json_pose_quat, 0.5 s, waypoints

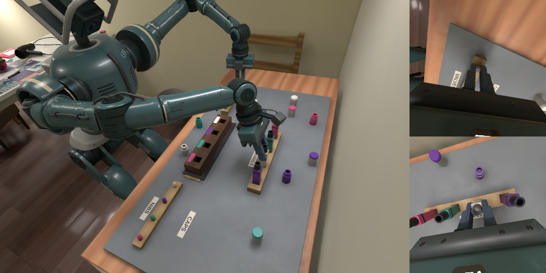R 650 -32 83, 33 -1 -94, -1 -100 0, 20. L 431 376 59, -1 0 -100, 99 17 -1, 10. Base. Camera 752 -512 604, -39 63 -67, 89 43 -11
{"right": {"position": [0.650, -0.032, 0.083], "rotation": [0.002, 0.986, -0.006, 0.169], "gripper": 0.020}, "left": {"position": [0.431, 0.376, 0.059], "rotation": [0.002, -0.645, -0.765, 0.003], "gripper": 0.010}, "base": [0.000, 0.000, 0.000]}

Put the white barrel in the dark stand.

{"right": {"position": [0.627, -0.016, 0.128], "rotation": [0.002, 0.986, -0.001, 0.169], "gripper": 0.010}, "left": {"position": [0.431, 0.376, 0.090], "rotation": [0.002, -0.644, -0.765, 0.003], "gripper": 0.000}}
